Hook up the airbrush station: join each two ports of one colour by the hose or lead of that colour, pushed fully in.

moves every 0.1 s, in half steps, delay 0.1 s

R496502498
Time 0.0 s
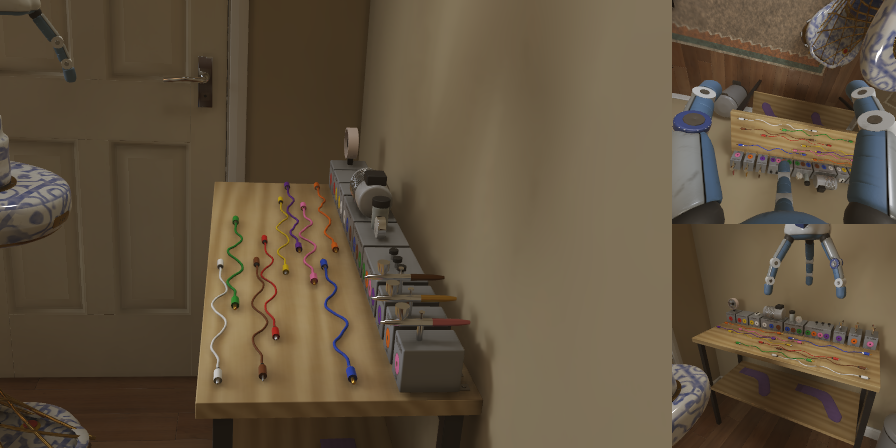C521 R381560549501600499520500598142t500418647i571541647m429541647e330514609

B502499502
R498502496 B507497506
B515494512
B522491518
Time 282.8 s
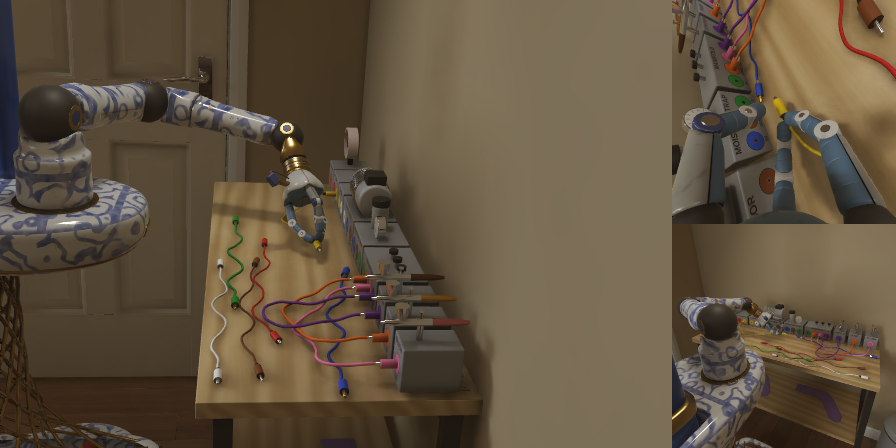C521 R499654641529564429475576560017t500468646i508505648m493504649e401602694

R500498502498500500500
R495482513494496499500
R490462527489490496500
R485450532484482490500
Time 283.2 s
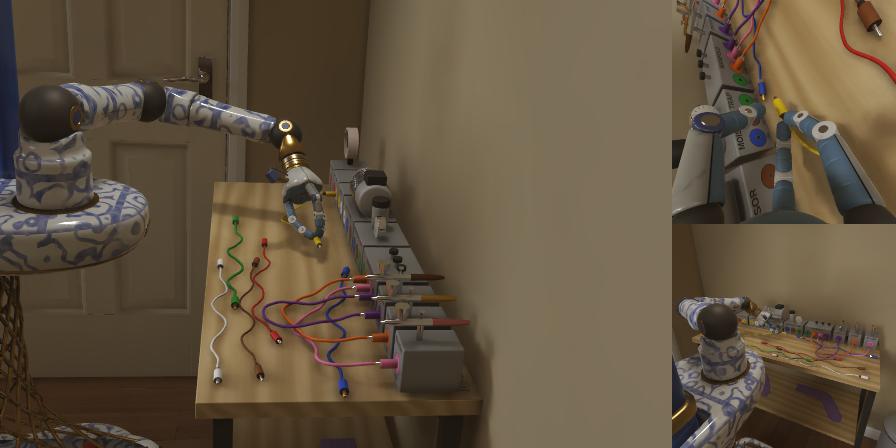C521 R499651642531562428475578557017t500468646i507504649m493504649e399602694

R485450534480476490500
R484448535478472487500e426520513
R484448535479472485500
R483448541481470486500
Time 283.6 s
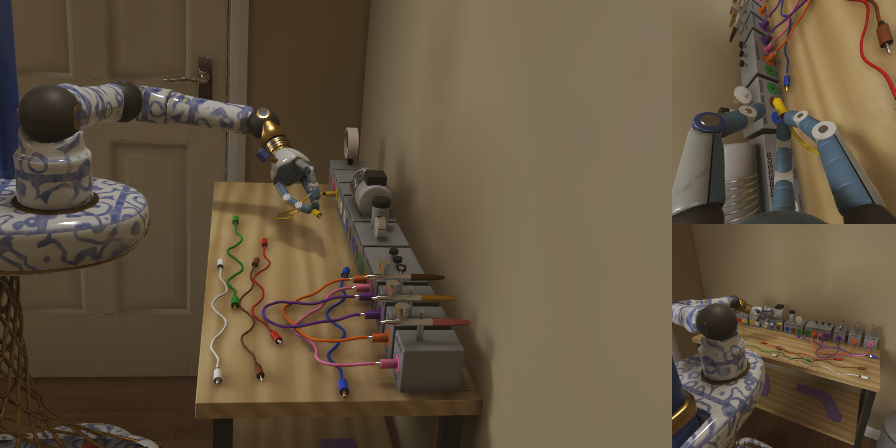C521 R495638651552546428473589537017t500468646i507504649m493504649e381605698

R485448552486466489500
R489450563491464492500
R491456570495464495500e443476500
R492464574495464497500
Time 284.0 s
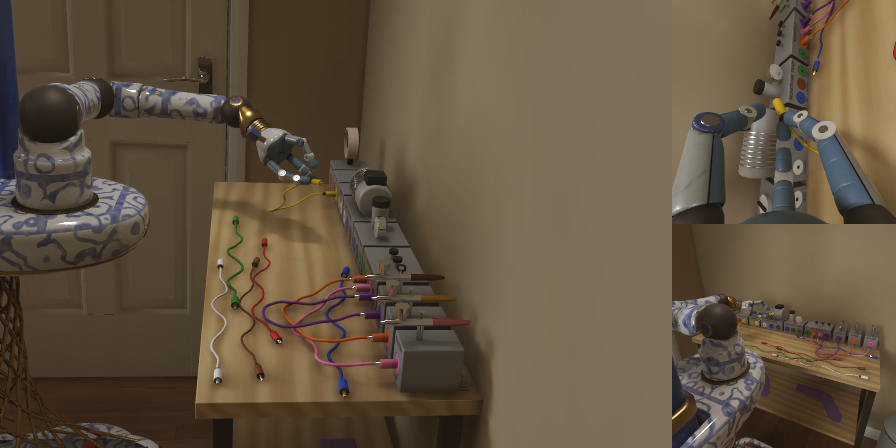C521 R493626665572537442471593523017t500468646i507504649m493504649e366602698

R494474578497462497500
R495492581498462498500
R497508581499462496500e466482495
R499528580499460496500e472486496
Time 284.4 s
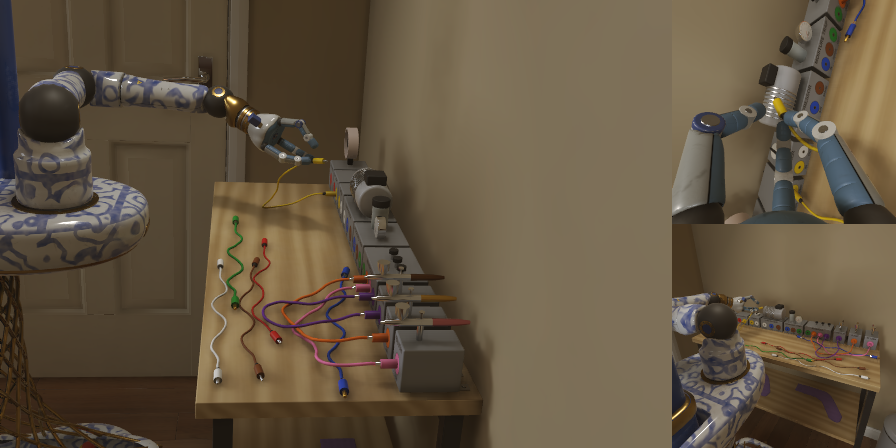C521 R492623683587534463468594513017t500468646i507504649m493504649e357597697

R500544576500460498500e482478498
R502554568502462502500
R502560560501462504500
R503568542501464513500
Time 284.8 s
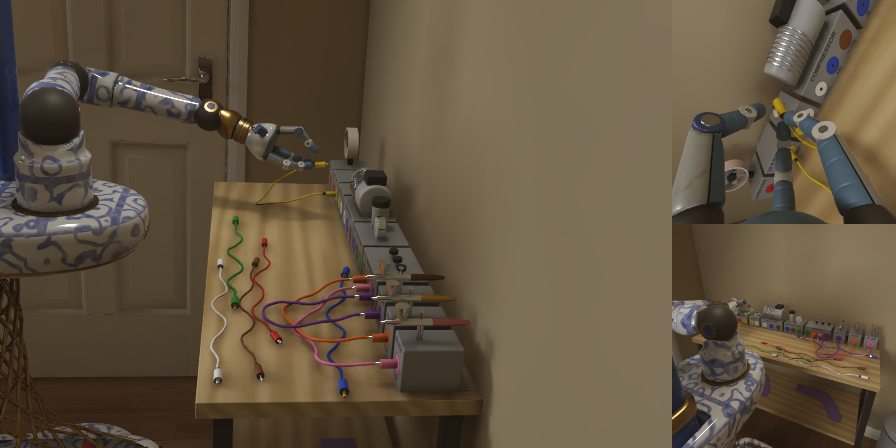C521 R493632697593534486466594504017t500468646i507504649m493504649e355594697

R505568526502468521500
R507568516500470527500
R508564512500472527500
R510556510500478520500e602420475
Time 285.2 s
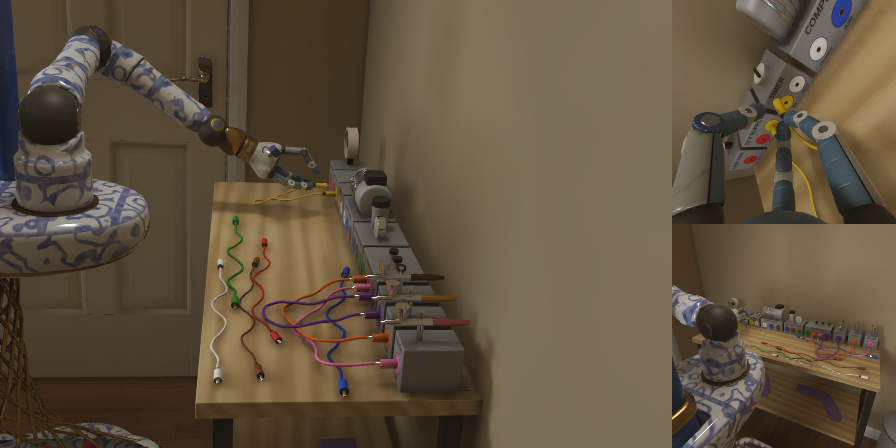C521 R494646703588547507453588495016t500468646i507504649m493504649e369574696

R513546507501486515500
R510528502
hold
hold
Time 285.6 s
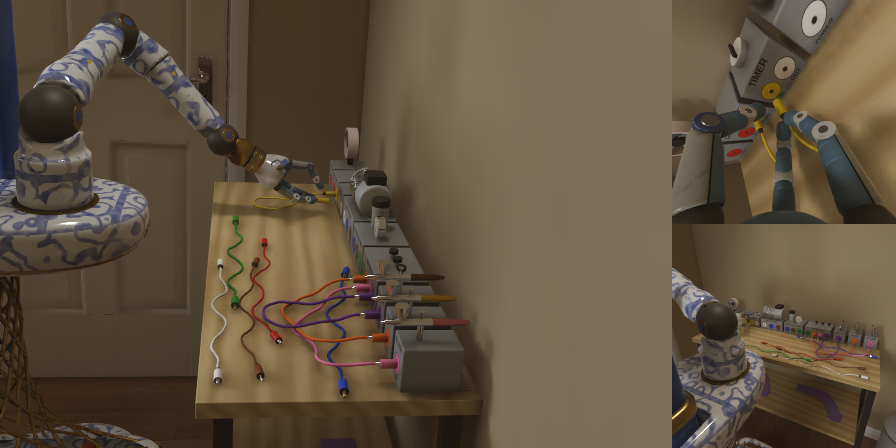C521 R496654705583554514447584491016t500468646i507504649m493504649e384566693

hold
R500504498
hold
hold
R500502500
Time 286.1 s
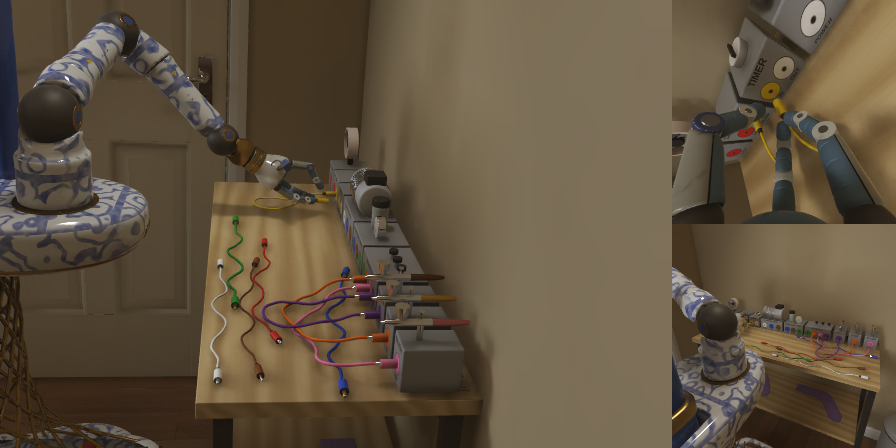C521 R496654704583554514447584491016t500468646i507504649m493504649e385565693

R502502500
R511498498
R518496494
R515500495
R510504502
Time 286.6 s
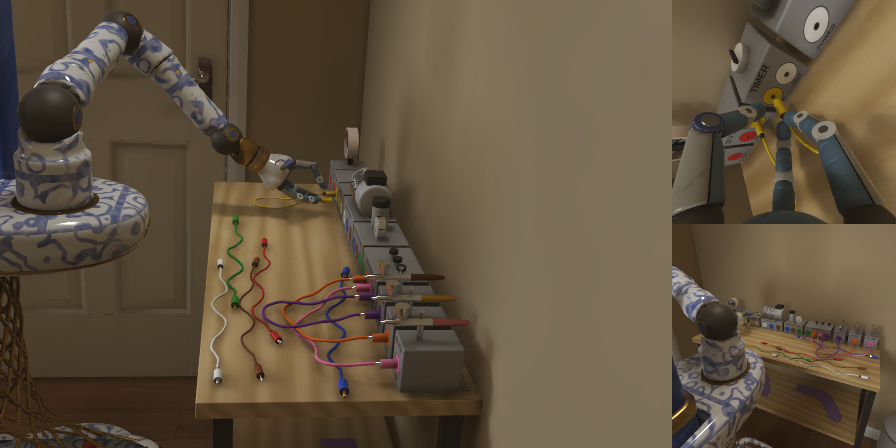C521 R499653704583554514447584491016t500468646i507504649m493504649e387565693

R507508506
R507508506
R505508505
R505506505
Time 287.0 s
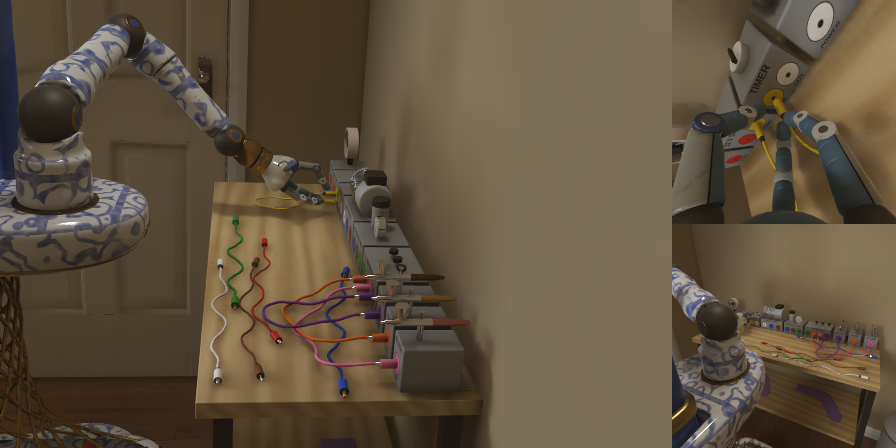C521 R500655705583554514447584491016t500468646i507504649m493504649e388566693

R506504501
R506502499
R509500498500498498500
R511500498
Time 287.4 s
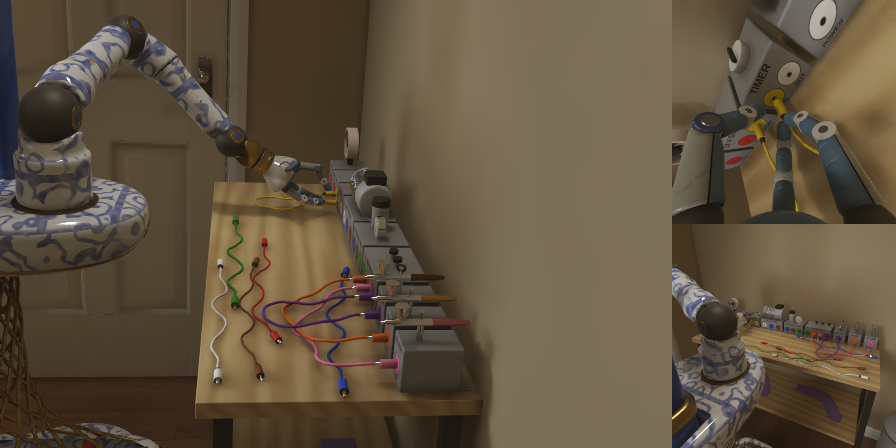C521 R501655705583554514447584491017t500468646i507504649m493504649e389567693

hold
hold
hold
R497504497500500498500
R484504497
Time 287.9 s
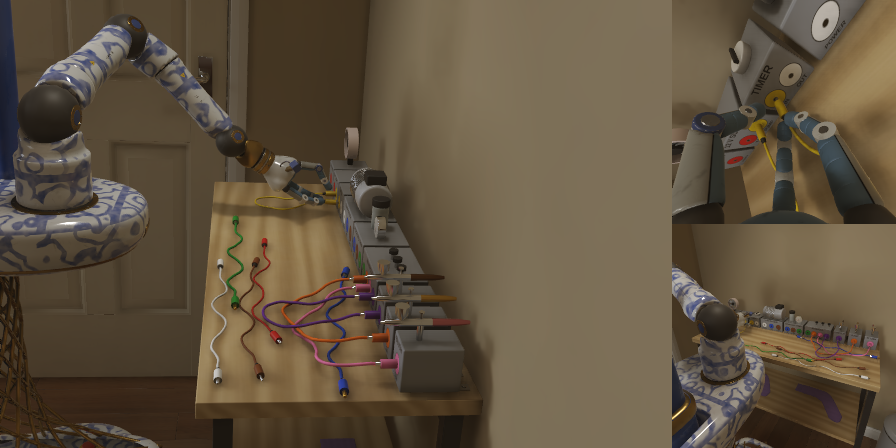C521 R501655705583554515447584491017t500468646i507505649m493505650e390566693

R480504498
R480502498
R488502499
hold
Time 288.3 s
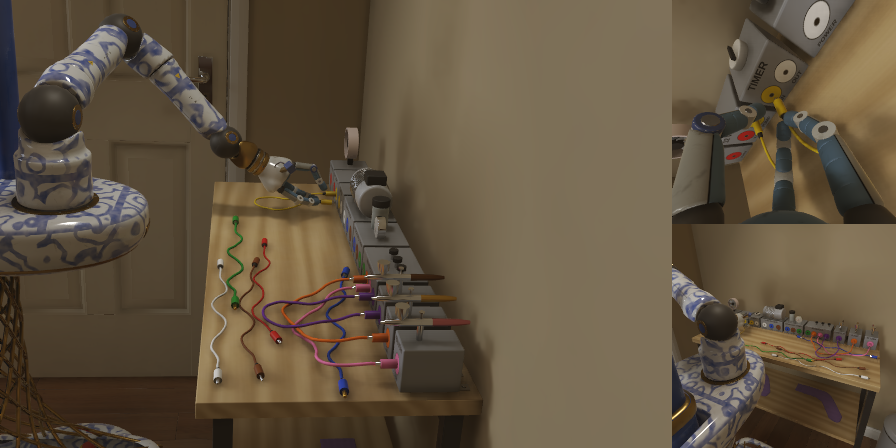C521 R498655704584553515448585491016t500468646i507504649m493504649e386567693

R498502498
hold
hold
hold
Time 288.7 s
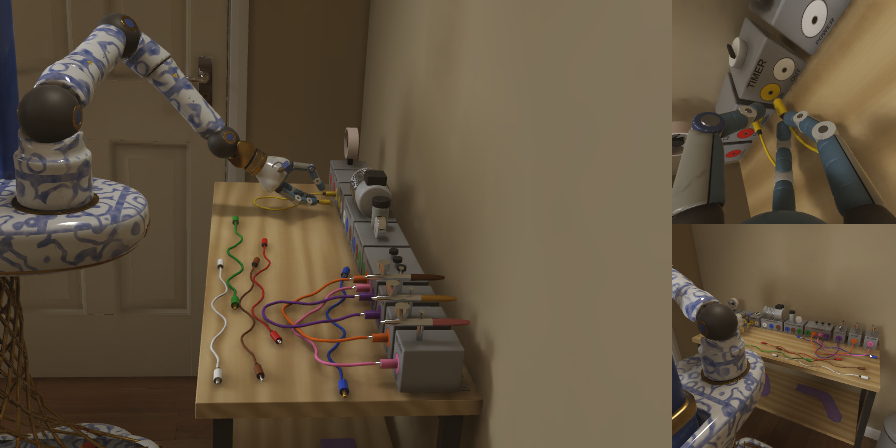C521 R497655704584553515448585491016t500468646i507504649m493504649e385566694

R502498498
R507494497
R509494498
R508496500
R508500502
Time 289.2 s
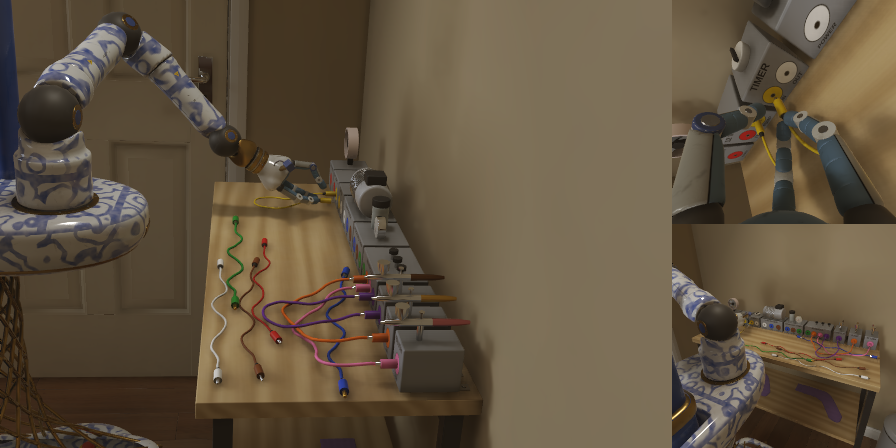C521 R498654704584553515448585491016t500468646i507504649m493504649e386566693

R507504504
R505506505
R505508505
R505508503
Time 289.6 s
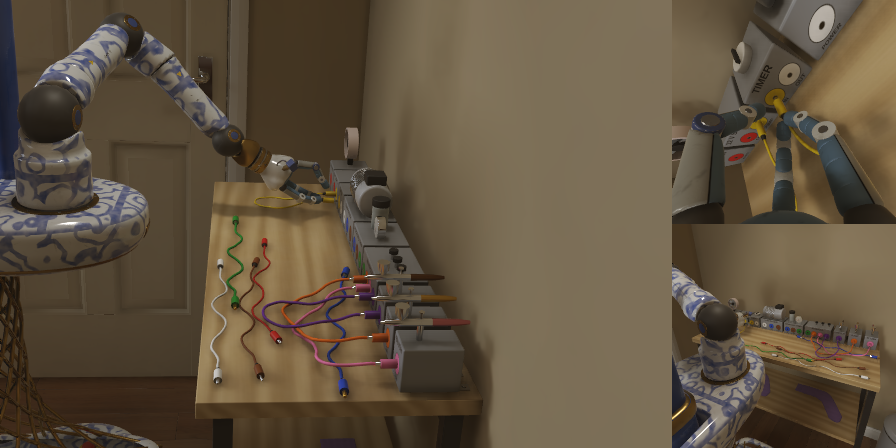C521 R500654705584553515448585491016t500468646i507504649m493504649e387566693

R505508503
R506504501
R506500499
R509500498500498500500
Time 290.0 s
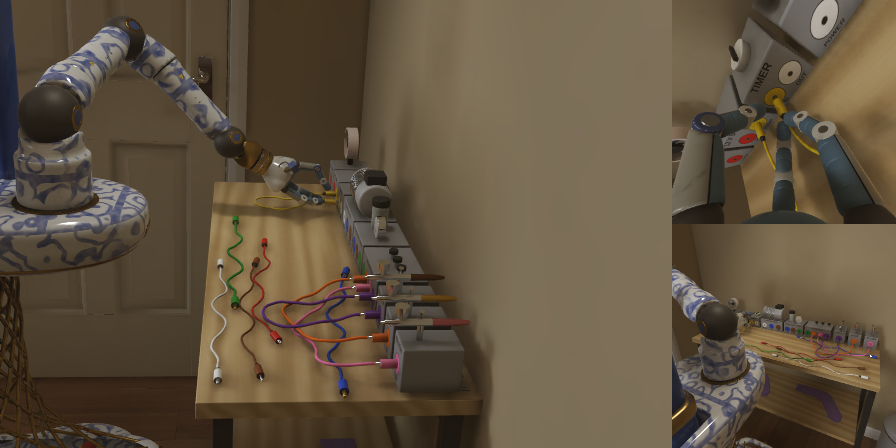C521 R501655705584553515448585491016t500468646i507504649m493504649e388568693

R511502498500496498500
hold
hold
R508506500503500484500
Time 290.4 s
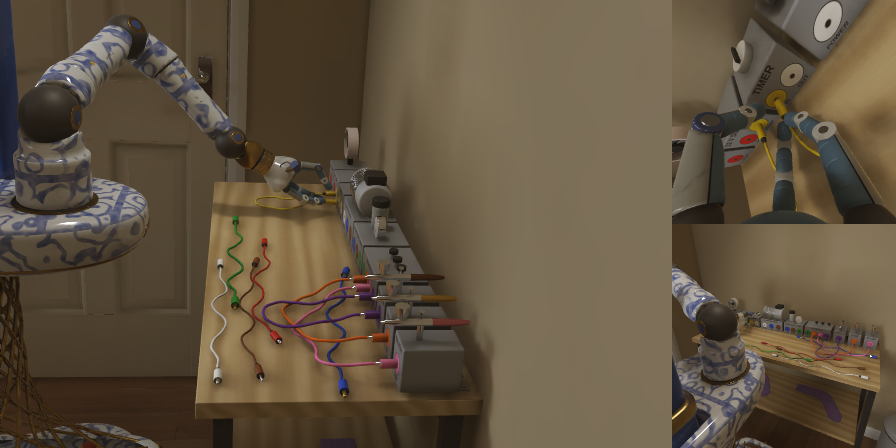C521 R501654705584552516449585490017t500468646i507505649m493505649e390567693

R513510499506500471500e464572527
R514506501503500474500e475564519
R516502499503500484500m509496496e490532508
Ri493496496e502516502
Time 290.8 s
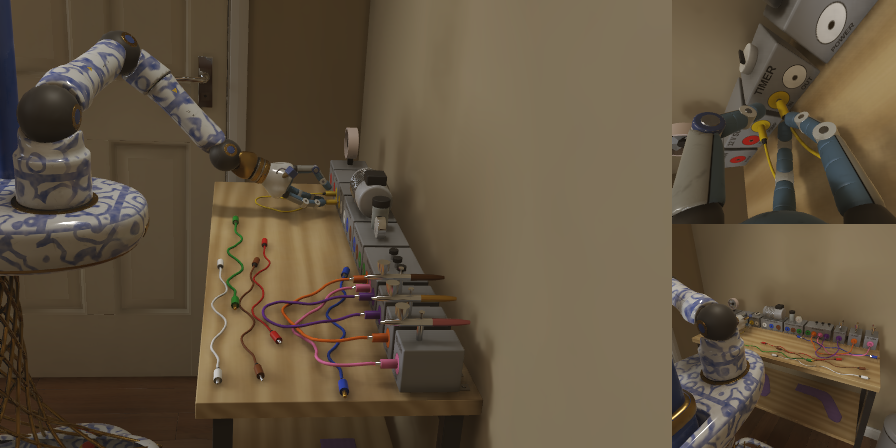C521 R502655705590540518460591492018t500468646i507506649m493506650e384577697

hold
hold
R519502498
R523502499
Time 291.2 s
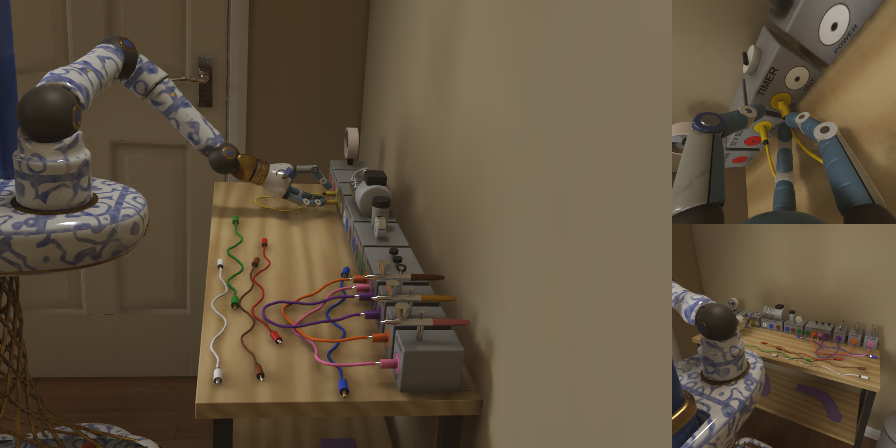C521 R502655705591538519463592492018t500468646i506507648m492506650e384579697

R520502500
R522500501
hold
R520502500
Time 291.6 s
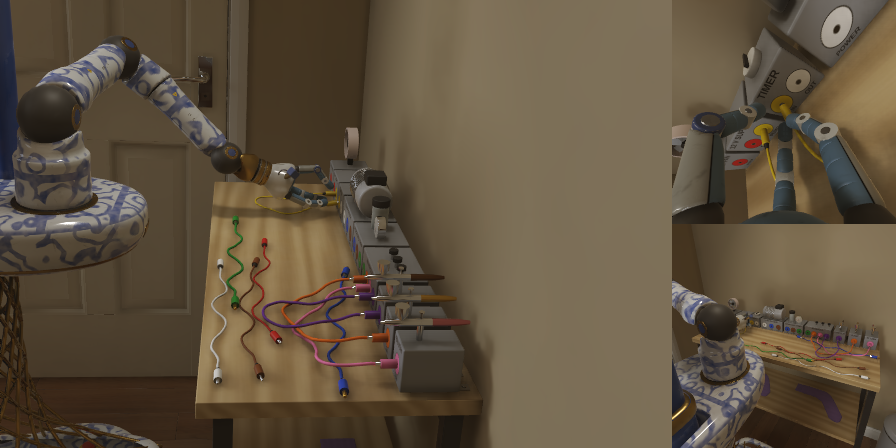C521 R503655705590539518462592492019t500468646i506508648m492507650e385579697

hold
hold
R515502499
R507504497
R502504498
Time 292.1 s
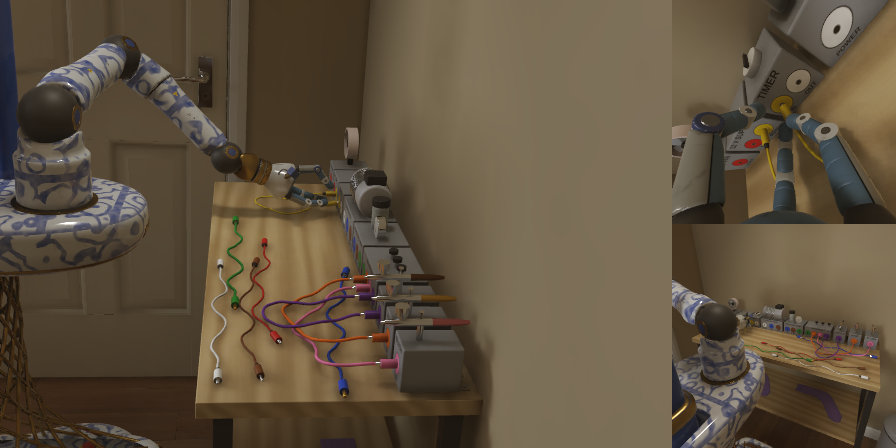C521 R503655705590539518462592492019t500468646i506508648m492507650e385579697

R500502498i494496497
hold
R502502498i495499498
Ri494498497
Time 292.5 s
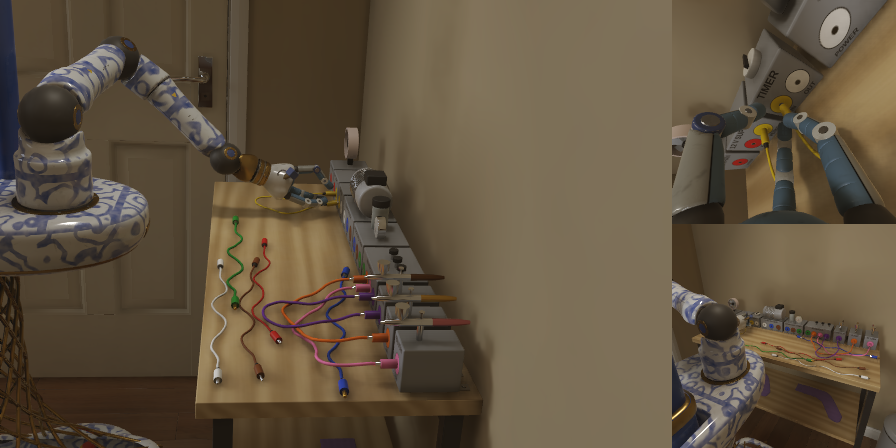C521 R503655705591538518463593493016t500468646i505504648m493505650e384579697

hold
Ri507503499m494503499
Rm492504499
Rm494503498
Ri503501500m498500498
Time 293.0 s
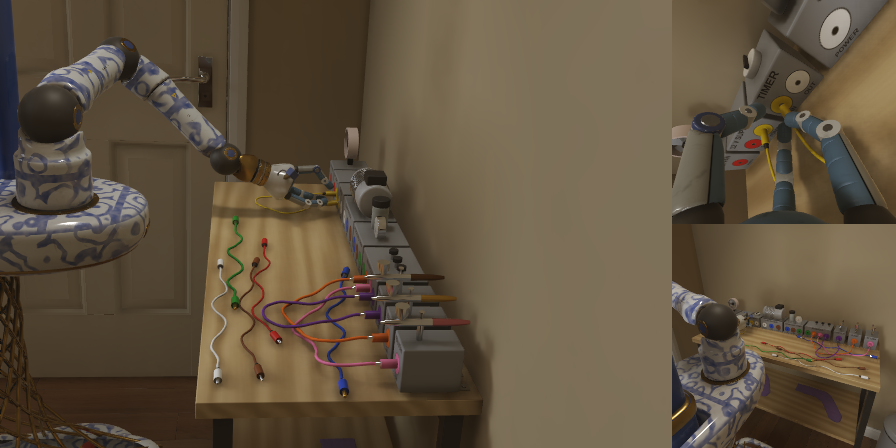C521 R503655705591538518463593493021t500468646i509506647m490506648e384580697

hold
hold
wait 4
R500508500499506496500t500505500i506504500m494504500
R498512500500512492500t500511500
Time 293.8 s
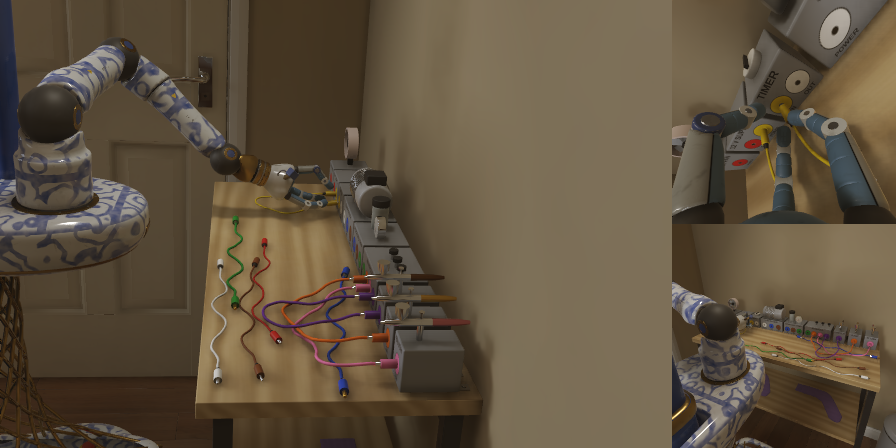C521 R503655705591537518464593493024t500468646i512507647m488507646e382582698

R496512501500514490500t500502499i500500498m500500498
R496510501502512490500t500508496i486492492m514492492
R497508503t500504501i502501501m498501501
Rt500501502
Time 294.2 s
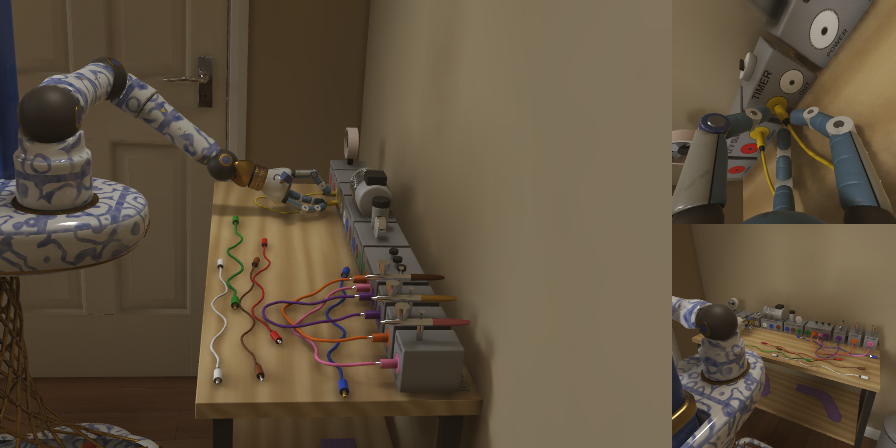C521 R502657705594532510468595496019t500475645i512507644m488507644e375593699

Rt500501502
Ri504502501
hold
hold
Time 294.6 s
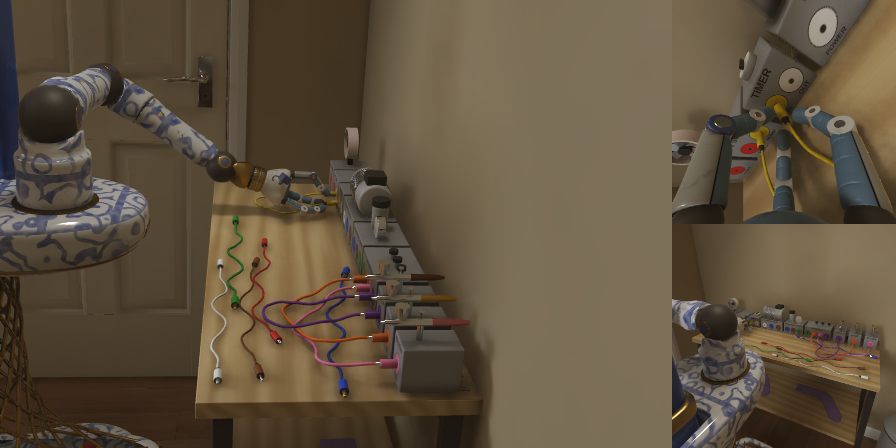C521 R502657705595531510469595497025t500479647i517510647m482510647e374595699

R498504498t500506500i496498500m505498500
R499506496t500505500
Rt500505500i496498500m505497500
R500504500t500505500i496497500m505497500
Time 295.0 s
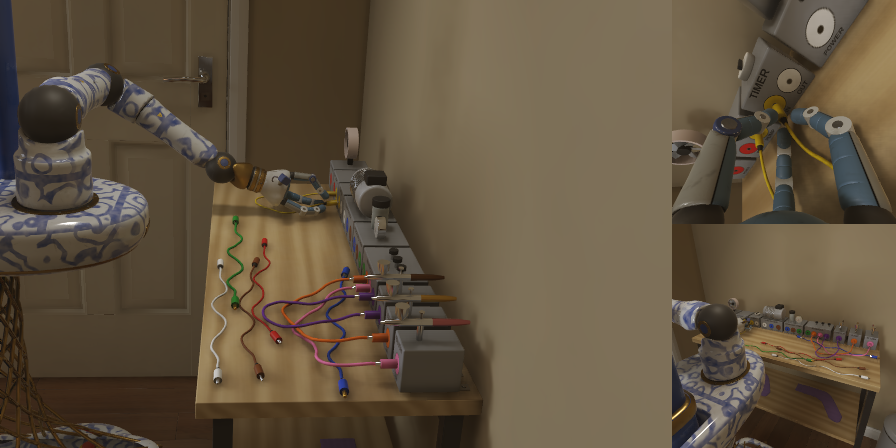C521 R502658705595531510469595497017t500484647i515509647m486508647e374595699

Rt500505500i496497500
Rt500501499i498499499m502499499
R502500500t500508496i489494494m511493493
R503496503t500515492i482490488m520488487
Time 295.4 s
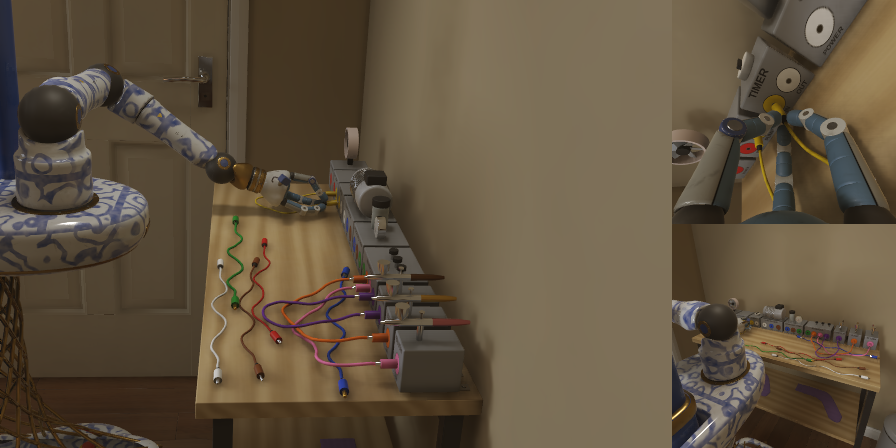C521 R502658705595531510469595497008t500488646i511506646m490506647e374595699

R503496503t500515492i481489487m520488486
R505498503t500508496i487494493m514492492
R510500502t500504499i493497497m509495496
R516498501t500501500i496499499m505497498e514490501
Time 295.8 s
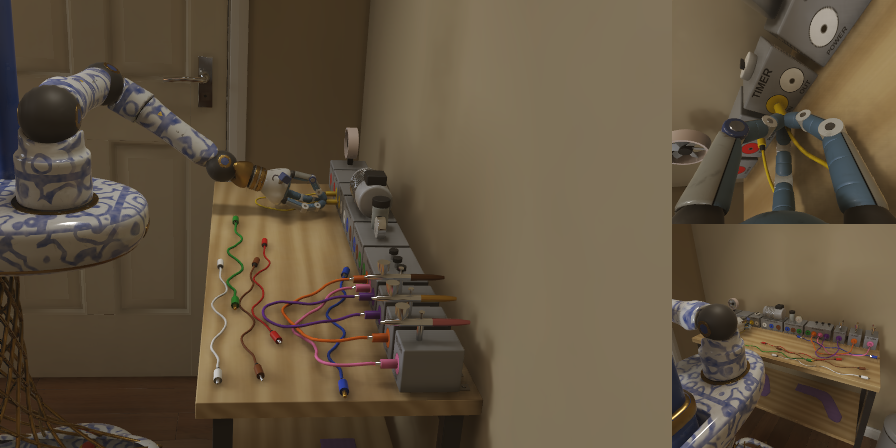C521 R502657705594531510469595497000t500493644i508504644m492504645e374595699

R522500501e518490500
R524502501i495498498m507496497e518492500
R524504501t500501500i492497497m509497496e518494500
R526502502t500499501i494497497m507497497e525496499
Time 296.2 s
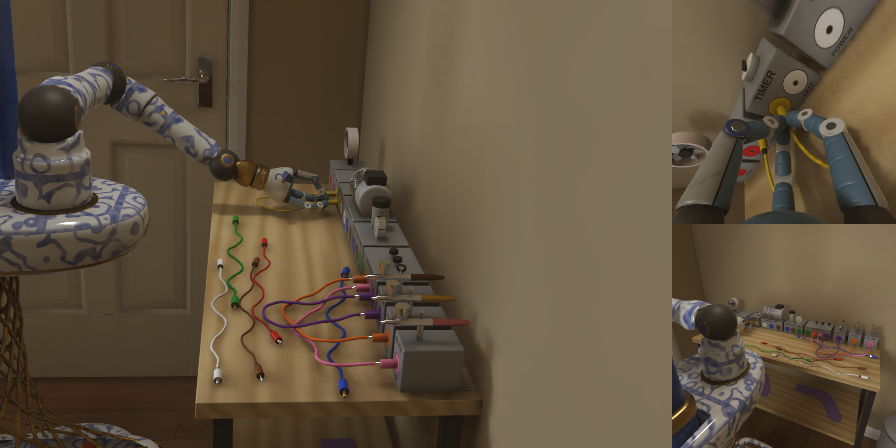C521 R504656706594531510469595496001t500496643i510505646m491504646e376594699

R531502500e523496499
R528502502e523496499
Re521498498
R524504501
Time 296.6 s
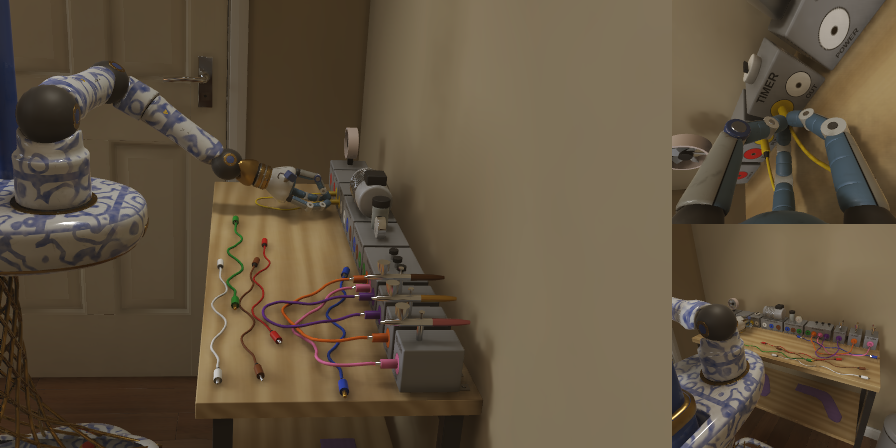C521 R505656706594532510468595496001t500496643i511506645m492505645e378593699

R513506499
R498508498
R493508496
R491506496
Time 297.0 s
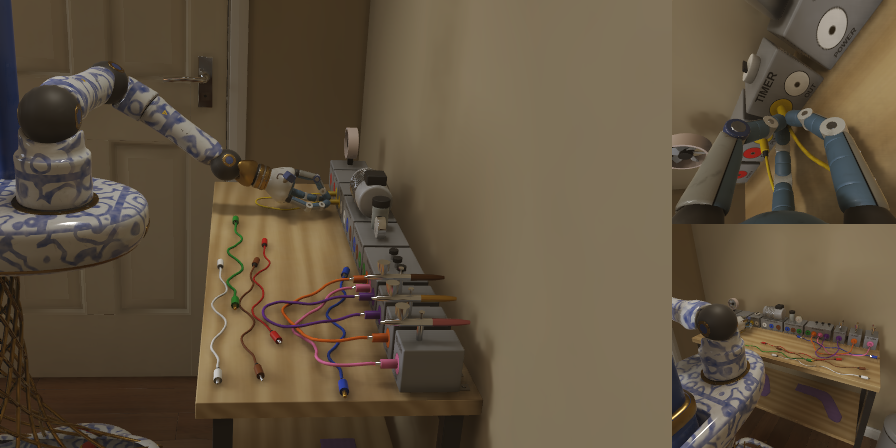C521 R505656706594531510469595497001t500494644i510504645m491503646e377594699

R493504496t500501500i492498497m509498496
Rt500503499i492497496m511497495
Rt500504498i491497495m512497494
hold
Rt500490500i506504500m494504500
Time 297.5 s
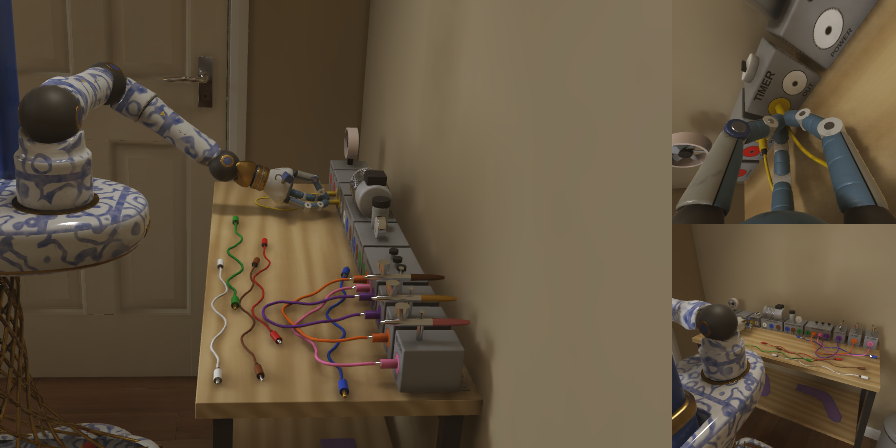C521 R504657705595531510469595497000t500494644i509502645m491501646e376594699

Rt500480498i510506499m489506499
Rt500480498i514508499m487508499
Rt500481501i504503501m493505501
Rt500490503i497500502m502501502
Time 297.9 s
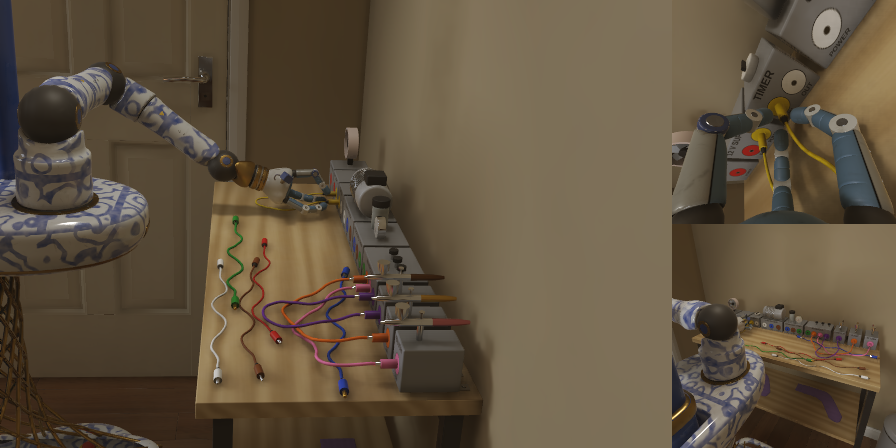C521 R503657705595531510469595497028t500475643i519508644m481507645e375594699

Rt500496503i493498502m507499501
Rt500500502i494498501m507498501
hold
Rm502500500
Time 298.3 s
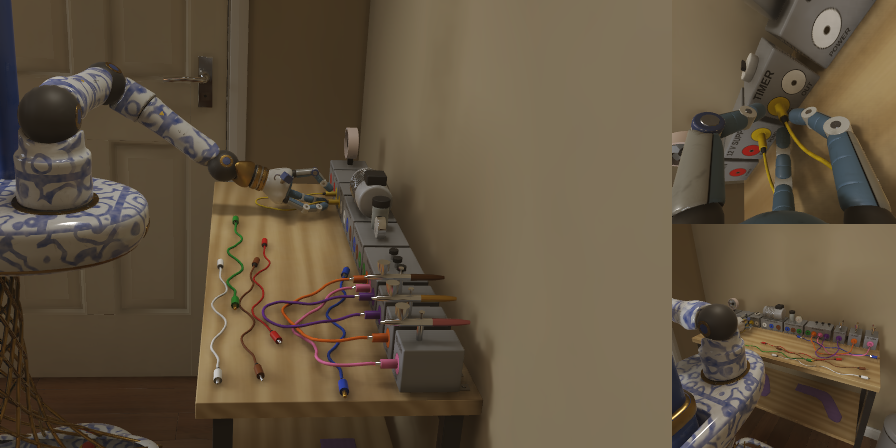C521 R503657705595531510469595497025t500468646i513507647m487507647e375594699

hold
hold
R498500500498500510500
R496496499498500520500
R496494499498500526500
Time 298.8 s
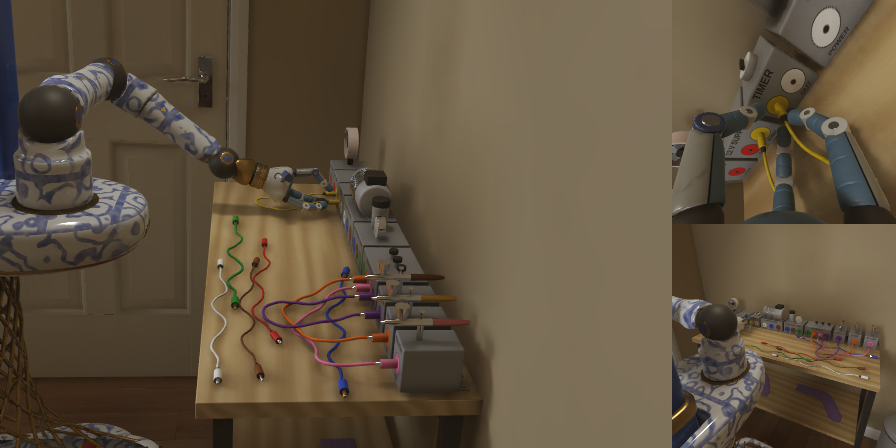C521 R503656705593536509465593496024t500468647i512507646m488507647e376592699

R496494501498500528500
R496492501498500530500
R498492502498500530500
R498492500497500526500
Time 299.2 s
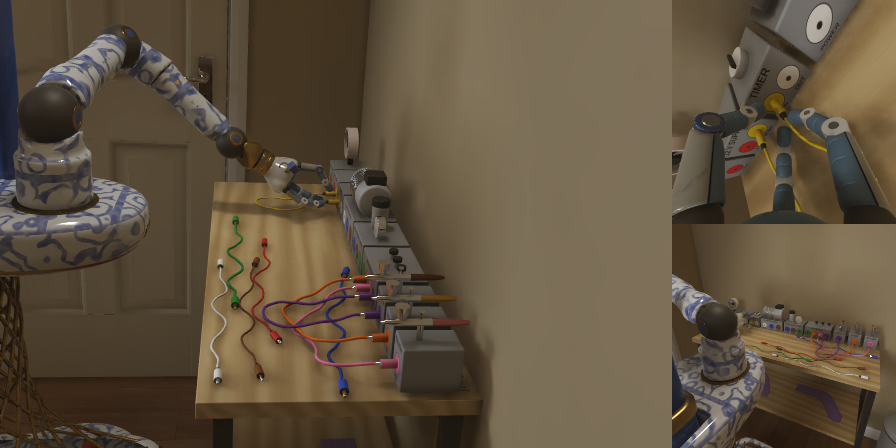C521 R502655705584554508446584495024t500468647i512507646m488507647e385573695

R498494500498500520500
R498498500499500512500
R500500500
R500502500500500502500
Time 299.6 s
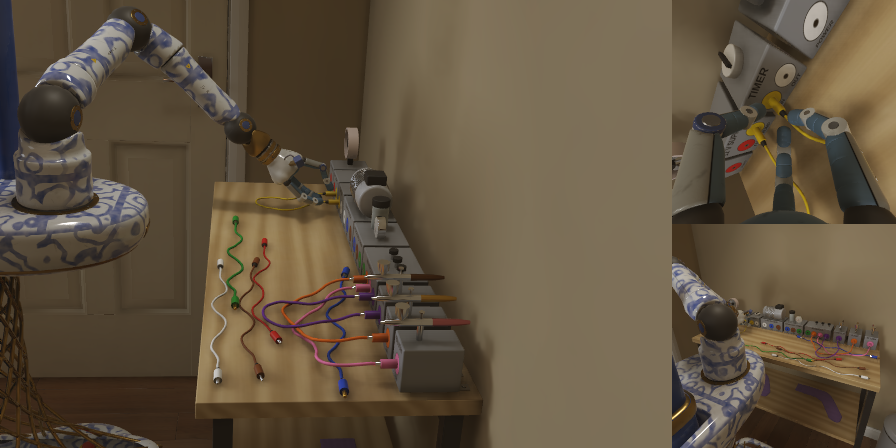C521 R501654705577564508436577494024t500468647i512507646m488507647e392562691

hold
hold
hold
R492486500
R484470499
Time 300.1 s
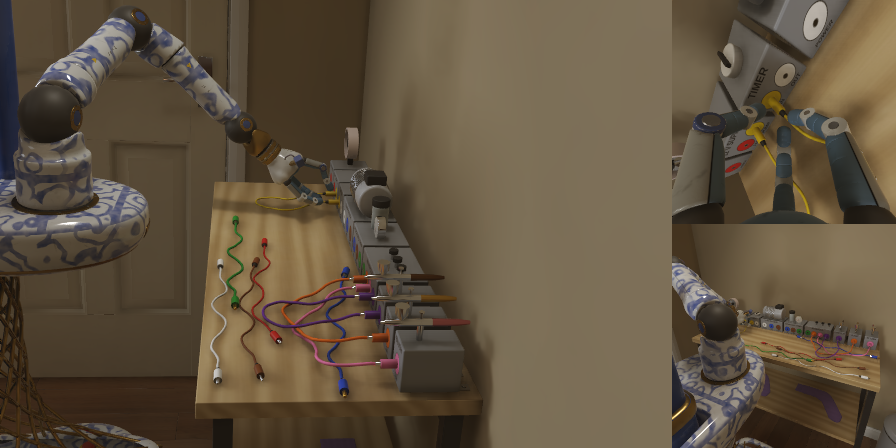C521 R501654705576564508436577493024t500468647i512507646m488507647e393562690

R470462496
R462466496
R464476496
R472488496
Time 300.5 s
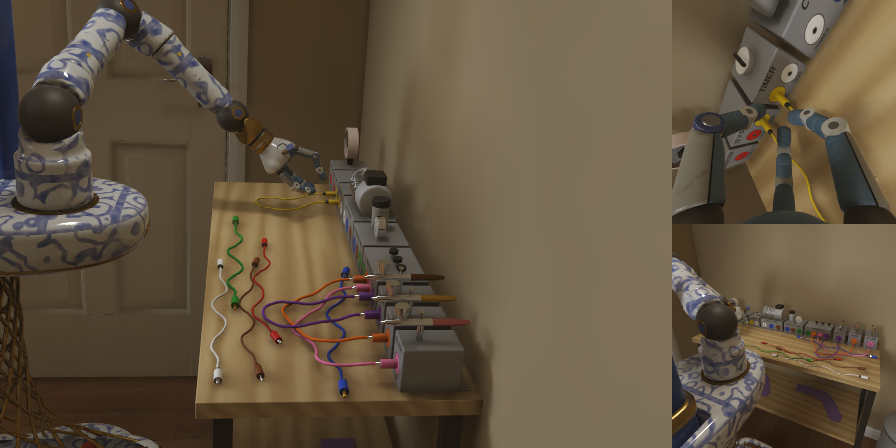C521 R496646705576564508436577494024t500468647i512507646m488507647e386555689

R484496497
hold
hold
hold
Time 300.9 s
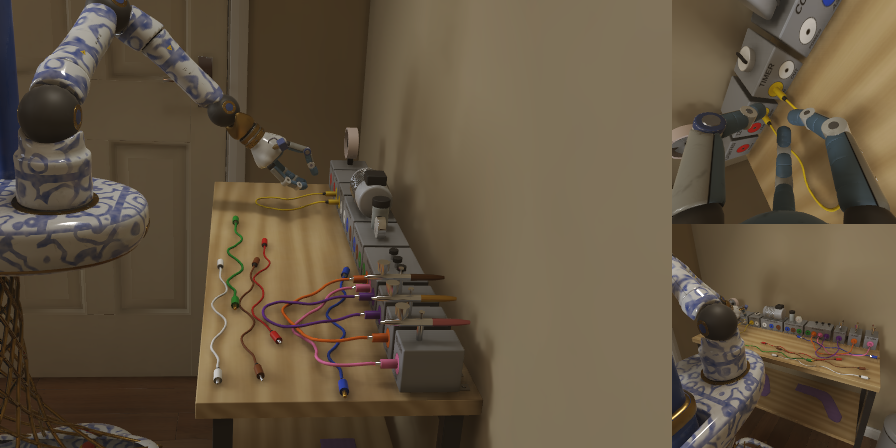C521 R492644704576564508436577494024t500468647i512507646m488507647e382553688

B499503500
B498509500
B496518500
B494526501
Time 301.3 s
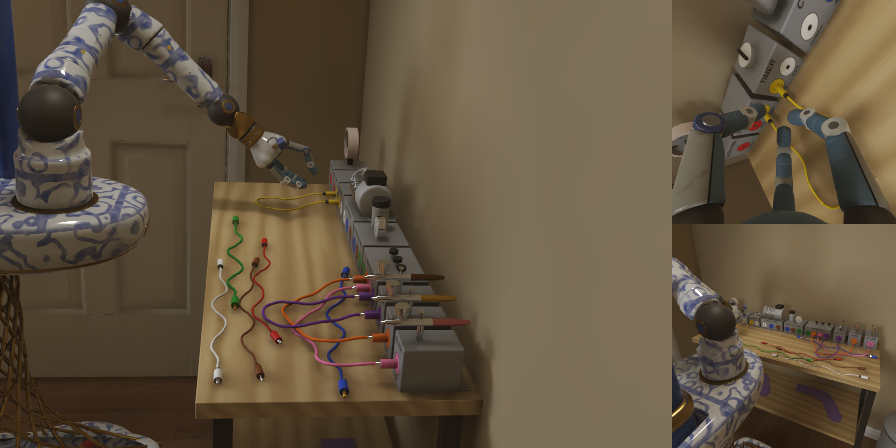C521 R491644706576564508436577494024t500468647i512507646m488507647e382553690

B493531501
B493531501
R500502500 B494529501
B495523500
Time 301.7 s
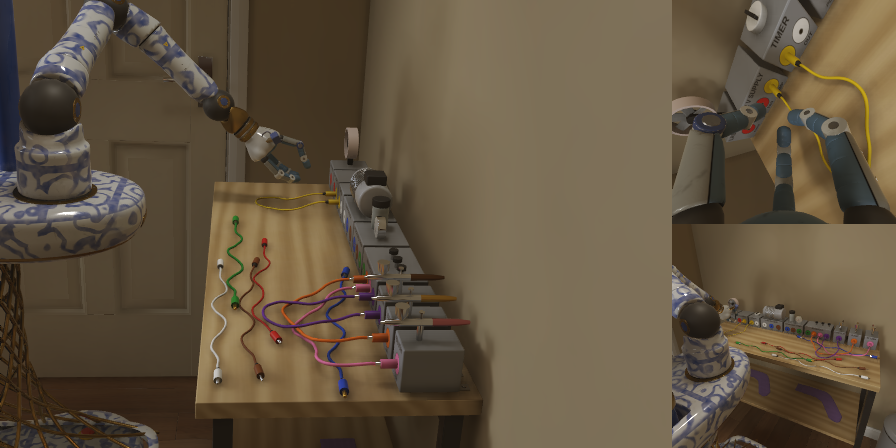C521 R486646723576565508436576493024t500468647i512507646m488507647e376553705

B497515499
hold
hold
hold
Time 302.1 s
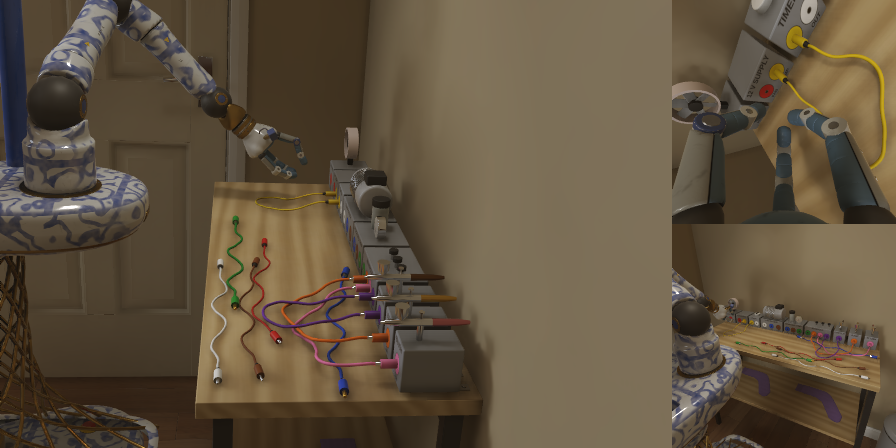C521 R485645725576564508436577493024t500468647i512507646m488507647e375549706

hold
R494498490500498500500 B500500500
R494502472500490500500
R494502450500480500500
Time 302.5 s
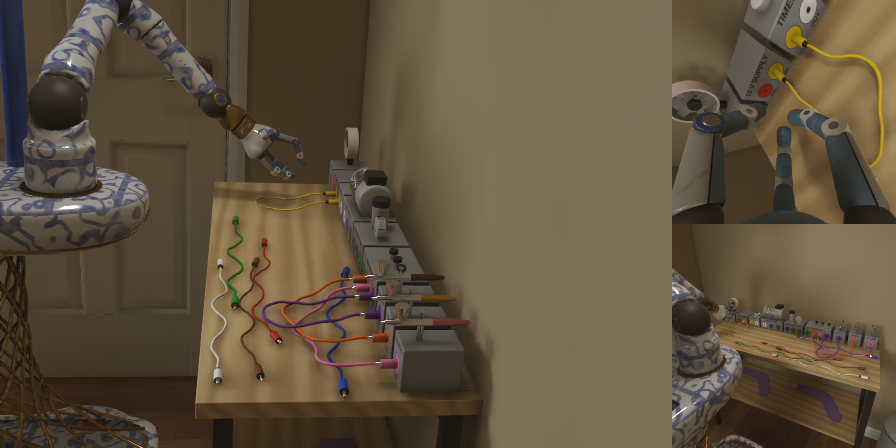C521 R484645724576565509436576492024t500468647i512507646m488507647e375548705

R494500433502472500500
R491500427502466500500
R490498422502462500500
R491500420502460500500
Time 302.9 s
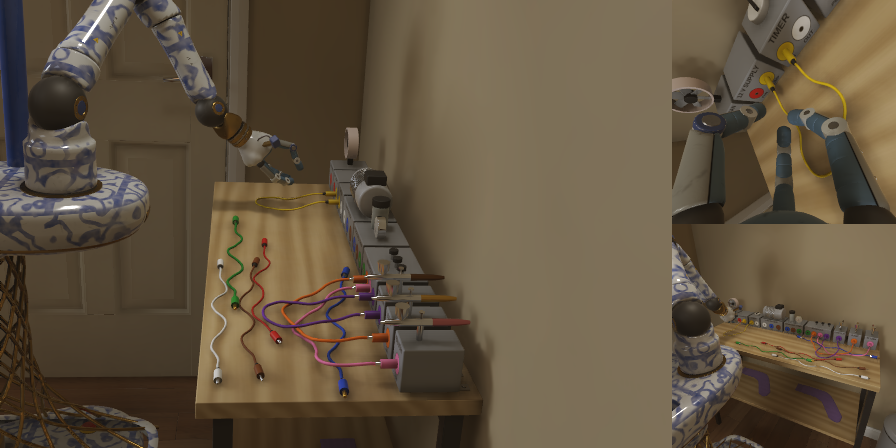C521 R483645711573564525440577479024t500468647i512506646m488507647e389536692

R491500420502460502500
R491502420500462502500
R491502418500460500500
R493502419502460500500
